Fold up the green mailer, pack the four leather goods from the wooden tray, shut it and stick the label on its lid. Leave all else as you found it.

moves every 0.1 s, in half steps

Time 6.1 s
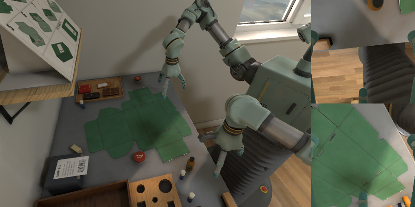C543 R520638434500600500561500421142t500418647i571541647m429541647e556558491 L561641338500600500439500579142t500582647i571459647m429459647e614587293

R504496499 L504498499
R504494499 L504494499
R504488499e495492497 L502488500e498492502
R502478500e495480497 L502476500e498482502
R502464500e495468497 L502466500e498470500
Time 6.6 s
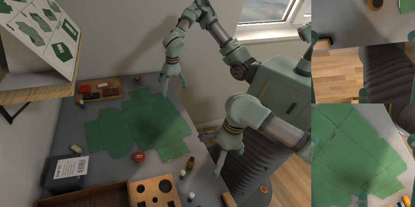C543 R520637433500600500561500421142t500418647i571541647m429541647e556557491 L561640338500600500439500579142t500582647i571459647m429459647e614585293

R502454502e495458497 L504454499e498460500
R504444501e497450496 L504446499e498450502
R504436499e499444496 L504436499e499442504
R504436499e499444494 L502436500e499442504
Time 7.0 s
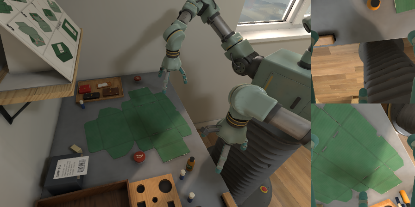C543 R520628434500600500561500421142t500418647i571541647m429541647e557548491 L561631338500600500439500580142t500582647i571459647m429459647e615577293

R502440500e497446494 L502440502e498446502
R502444500e495448495 L504446501e498450502
R502446500e495448495 L504448499e498450500
R504446499e495448497 L504446499e498450500
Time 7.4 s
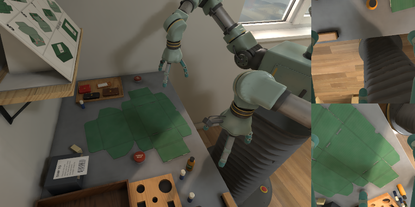C543 R520618434500600500561500421142t500418647i571541647m429541647e557539491 L561621338500600500439500580142t500582647i571459647m429459647e615567293

R504446499e495448497 L504448499e498450500
R504446499e495448497 L504446499e498450502
R502446500e495450497 L504448499e496452503
R502446502e495450497 L502444500e498450502
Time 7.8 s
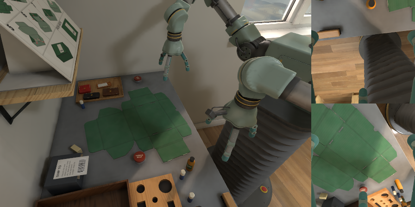C543 R520609433500600500561500421142t500418647i571541647m429541647e557530491 L561612338500600500439500579142t500582647i571459647m429459647e615558293

R502446502e495450497 L502446500e496450503
R504444499e495448497 L502446500e496448503
R504444499e495446495 L504446499e498448502
R504446499e495448495 L504446499e498450500
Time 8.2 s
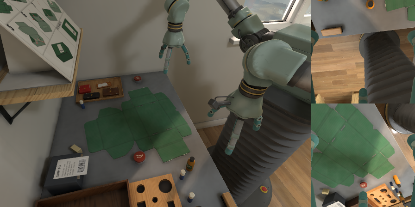C543 R520600434500600500561500421142t500418647i571541647m429541647e557521491 L560603338500600500439500579142t500582647i571459647m429459647e615549293

R504448499e495448495 L504446499e498452500
R504448499e495450497 L504448499e496452501
R504446499e495448497 L504446501e496450503
R504444501e495448497 L504446501e496450503
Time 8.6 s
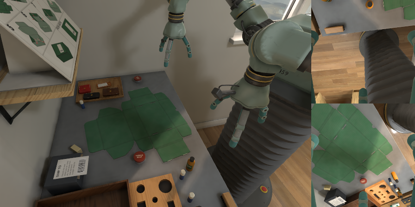C543 R520592433500600500561500421142t500418647i571541647m429541647e557512491 L561595338500600500439500579142t500582647i571459647m429459647e615540293

R504444501e495448497 L504446501e496448503
R504444499e495448495 L504446499e498448502
R504446499e495450495 L504448499e498450502
R504452499e493454495 L504452499e496456501
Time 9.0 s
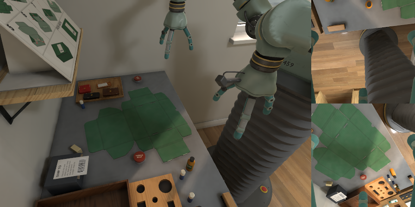C543 R520582434500600500561500421142t500418647i571541647m429541647e557503491 L561585338500600500439500580142t500582647i571459647m429459647e615531293

R502462500e489458496 L502462500e496464499
R502474500e489470496 L502474500e496474499
hold
hold
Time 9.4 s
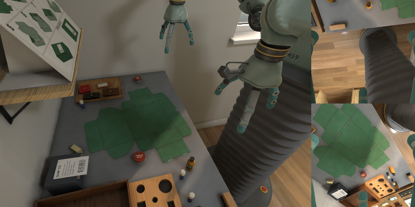C543 R520577433500600500561500421142t500418647i571541647m429541647e556497491 L560580338500600500439500579142t500582647i571459647m429459647e614525293

hold
hold
hold
hold
hold
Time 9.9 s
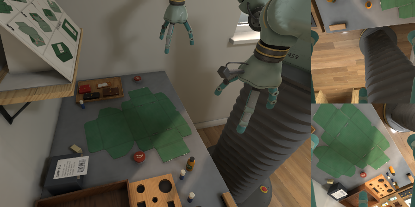C543 R520577434500600500561500421142t500418647i571541647m429541647e556497491 L560580338500600500439500579142t500582647i571459647m429459647e614526293

R506496499
R507498495496498499500 L504496499
R510500490493498497500
R513504483487496494500e493510505
R516506477483496493500e493512505
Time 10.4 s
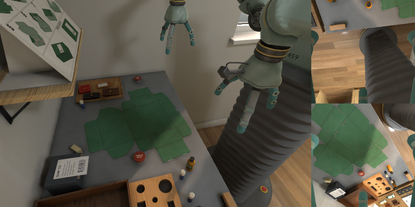C543 R520577432501600497562497421142t500418647i571541647m429541647e556498492 L560580338500600500439500579142t500582647i571459647m429459647e614525293

R519508470478494492500e491518510
R524510463472494489500e490528514
R527510457467494487500e489534518
R528508451461494486500e489538520
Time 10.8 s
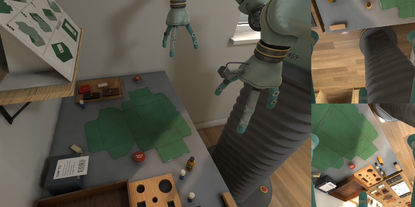C543 R524580427508598484564483425142t500418647i571541647m429541647e555502495 L561580338500600500439500579142t500582647i571459647m429459647e614526292

R529504444457494487500e490542522
R530498438451494486500e488548524
R529492432447496487500e488554526
R526484429443500487500e486562527
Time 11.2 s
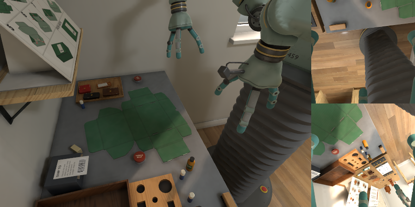C543 R529580414518588456564455437142t500418647i571541647m429541647e554509499 L560580338500600500439500579142t500582647i571459647m429459647e614525292

R520478428441504488500e486566525
R514470429439508486500e488570526
R506464430437514486500e488576524
R497458434435518487500e490582526
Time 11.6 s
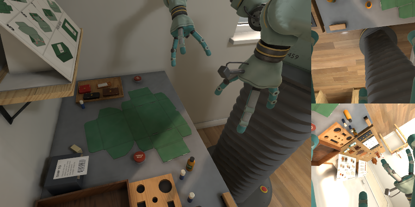C543 R531575401522565427557431455142t500418647i571541647m429541647e552521504 L560580338500600500439500579142t500582647i571459647m429459647e614526292

R488454439435524487500e492588526
R475454448437530486500e491592518
R464458455440536484500e493598515
R453466465446540481500e494600511
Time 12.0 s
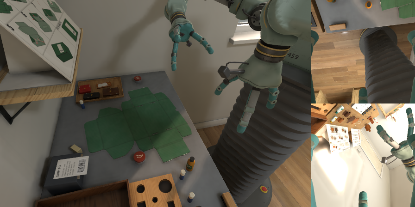C543 R527567390512531406545414477142t500418647i571541647m429541647e551535508 L560580338500600500439500579142t500582647i571459647m429459647e614525292

R447478477454544478500e497606509 Le496504503
R443494485461548474500e498606502
R442510492469550471500e502610498
R442534496476548468500e503610493
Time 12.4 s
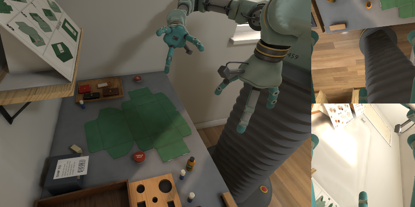C543 R517564386491509401529405489142t500418647i571541647m429541647e551553509 L560580338500600500439500579142t500582647i571459647m429459647e614526292

R449556497486546464500e504610485
R459576495495542460500e505610479
R468596491507538460500e505610471
R474608488519534466500e502602463
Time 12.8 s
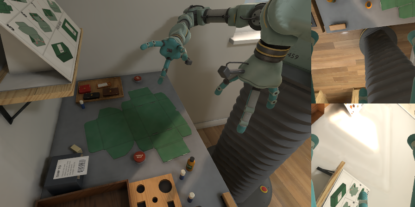C543 R506577385464507407502400492142t500418647i571541647m429541647e552572506 L560580338500600500439500579142t500582647i571459647m429459647e614526292

R478612488530528475500e497590456
R482610487540520483500e492578451
R487606486545512488500e487566445
R495598485550504494500e484560442
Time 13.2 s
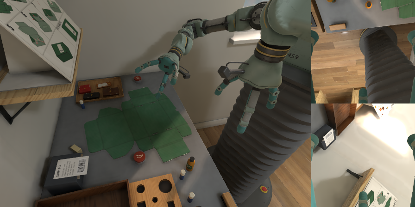C543 R501597383454530417487405472142t500418647i571541647m429541647e551587499 L560580338500600500439500579142t500582647i571459647m429459647e614526292

R505592481552496495500e481554436
R519586479554488497500e480550432
R530578475554480497500e478544429
R538570473553474499500e477540427
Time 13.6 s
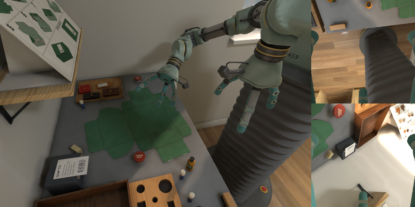C543 R503614380459556428488418444142t500418647i571541647m429541647e549596488 L560580338500600500439500579142t500582647i571459647m429459647e614526292

R544560472551468501500e477536425
R546554474549462502500e477532425
R547546478547456502500e479526424
R542540483545454502500e479522426
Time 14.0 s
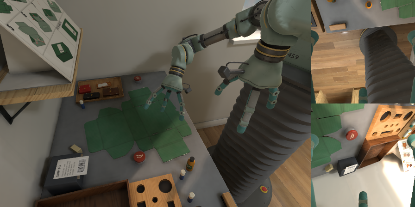C543 R511625376472575440503438421142t500418647i571541647m429541647e545602476 L560580338500600500439500579142t500582647i571459647m429459647e614526293

R534536486543452503500e482518428
R529534491541450503500e484514430
R523530494539450501500e486512431
R522526496535450500500e489510435
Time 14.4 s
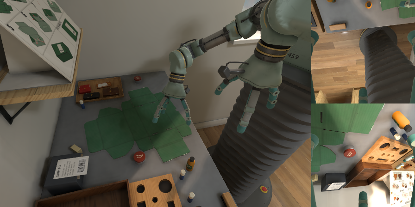C543 R516632374487588454529459413142t500418647i571541647m429541647e543604465 L560580338500600500439500579142t500582647i571459647m429459647e614526293

R518524497530450499500e490510439
R516520497526452498500e490508443
R514516498522454498500e491506447
R512510498520456499500e494504450
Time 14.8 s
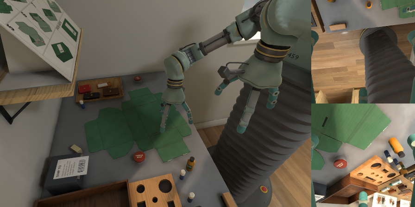C543 R519636374498594466551472419142t500418647i571541647m429541647e541606455 L560580338500600500439500579142t500582647i571459647m429459647e614526293

R512506498516458499500e494502452
R510504496514462498500e497502458
R510504496512466498500e498502462
R508502497508472499500e496500466
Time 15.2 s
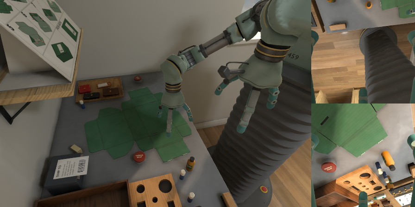C543 R520638374507597477571479433142t500418647i571541647m429541647e540606449 L560580338500600500439500579142t500582647i571459647m429459647e614526293

R508500497506476499500e497500472
R506498497504482499500e498500478
R506496497504486499500
hold
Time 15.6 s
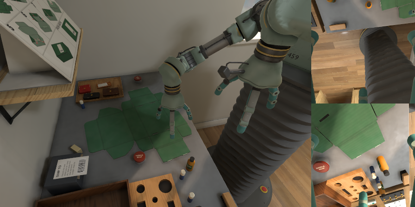C543 R521639373510598481579481442142t500418647i571541647m429541647e540606446 L560580338500600500439500579142t500582647i571459647m429459647e614526293

hold
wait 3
R504496501
R506494501
hold
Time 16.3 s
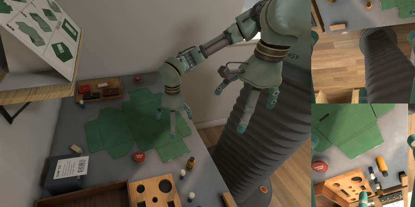C543 R521638373511598482580481442142t500418647i571541647m429541647e540605446 L560580338500600500439500579142t500582647i571459647m429459647e614526293

hold
hold
hold
B500498496
B501494485
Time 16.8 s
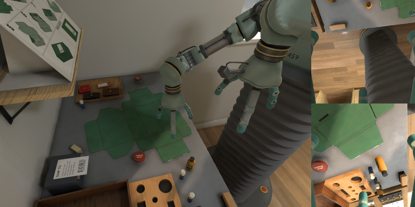C543 R521638374510598482579481442142t500418647i571541647m429541647e539605446 L560580338500600500440500580142t500582647i571459647m429459647e614526293

B502489470
B503483455
B504478443
B504474434
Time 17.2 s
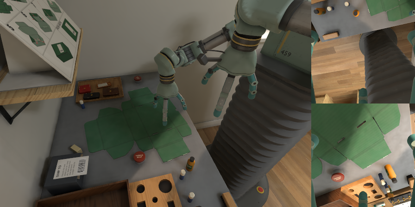C543 R514638394508598481572481433142t500418647i571541647m429541647e541605464 L549580353500600500450500586142t500582647i571459647m429459647e596526303

B504471428
B504470426
B504472427
B504474431
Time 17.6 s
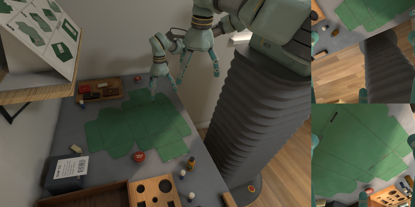C543 R507638429505598479558481421142t500418647i571541647m429541647e548605496 L533580383500600500467500594142t500582647i571459647m429459647e568526326

B503477439
B503480450
B502486464
B502492479
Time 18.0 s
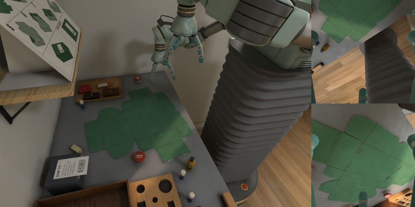C543 R507638462501598479543480412142t500418647i571541647m429541647e557605516 L525580412500600500484500599142t500582647i571459647m429459647e551526346

hold
hold
hold
hold
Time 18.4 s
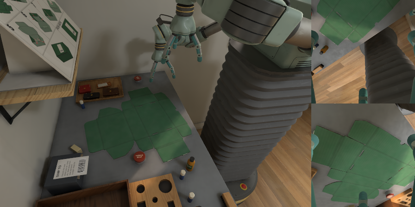C543 R507638463501598479542481411142t500418647i571541647m429541647e557605518 L524580413500600500485500599142t500582647i571459647m429459647e550526347

hold
hold
hold
hold
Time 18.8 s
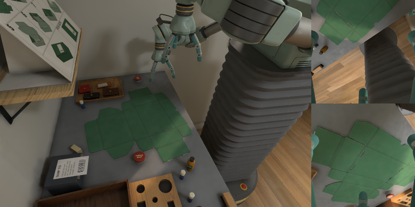C543 R507638464501598479542481411142t500418647i571541647m429541647e558605518 L524580414500600500485500599142t500582647i571459647m429459647e549526348

hold
hold
L504498499
L504500502502500499500
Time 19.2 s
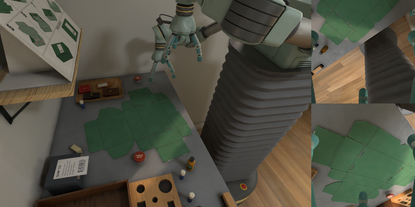C543 R507638463501598479542481411142t500418647i571541647m429541647e558605518 L524580413500600500485500599142t500582647i571459647m429459647e550526348

L506502508504502499500
L509504511508502497500e499508498
L511506514510502497500e499508496
L514506517513502494500e499510496
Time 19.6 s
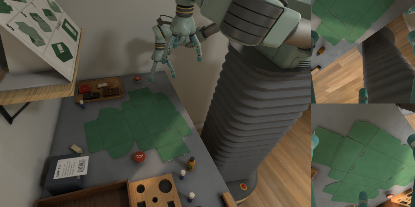C543 R507638463501598479542481411142t500418647i571541647m429541647e558605518 L525581415501600503486498599142t500582647i571459647m429459647e549527348

L517508522518504493500e498514494
L520508528521504491500e498518491
L522508534525504490500e498520488
L524508540528502488500e497526490
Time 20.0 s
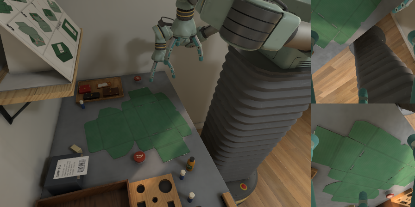C543 R507638463501598479542481411142t500418647i571541647m429541647e558605518 L527583420506599513488488599142t500582647i571459647m429459647e549529346

L529506546533502487500e499526486
L531502549534500485500e499528486
L534496552539498484500e499528486
L535492557542496482500e499534486
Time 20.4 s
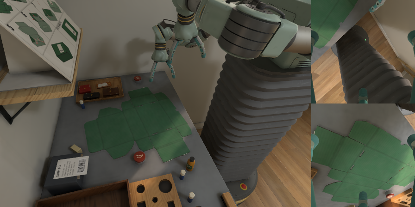C543 R507638463501598479542481411142t500418647i571541647m429541647e558605518 L532584428514594531487471595142t500582647i571459647m429459647e549533344

L534486559545494480500e501534482
L534478562548490477500e501538482
L531468562550486473500e500540484
L527460560552482472500e502542480
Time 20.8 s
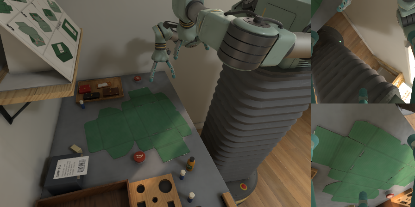C543 R507638463501598479542481411142t500418647i571541647m429541647e558605518 L538580441524577559476446581142t500582647i571459647m429459647e549538341

L522452557554478468500e504542479
L514444553554474465500e503544482
L502438547554470462500e507546477
L488434540554464459500e505552481
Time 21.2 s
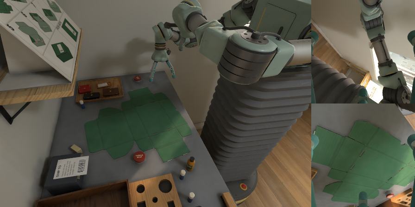C543 R507638463501598479542481411142t500418647i571541647m429541647e558605518 L541571452526550583453432556142t500582647i571459647m429459647e550545337

L475432530552460456500e508552478
L462434520549456453500e509552480
L448440508548452451500e511550478
L438450499546450445500e512554480
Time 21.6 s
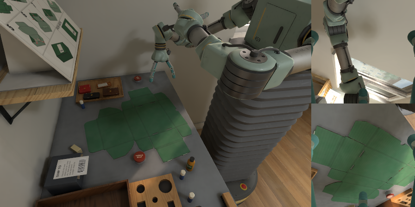C543 R507638463501598479542481411142t500418647i571541647m429541647e558605518 L534559457512517598425437520142t500582647i571459647m429459647e551552334

L431466491541448439500e512552483
L431484491535450429500
L434506491528450419500
L438532490524452412500
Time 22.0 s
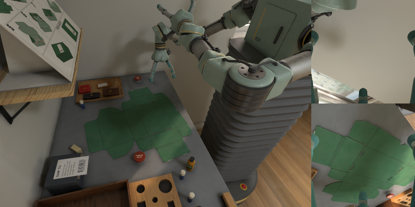C543 R507638463501598479542481411142t500418647i571541647m429541647e558605518 L522554456488497599407466487142t500582647i571459647m429459647e553559331

L446552487519452411500e504538502
L457558488516454414500
L477548493512460422500
L497530500509466431500e493518521
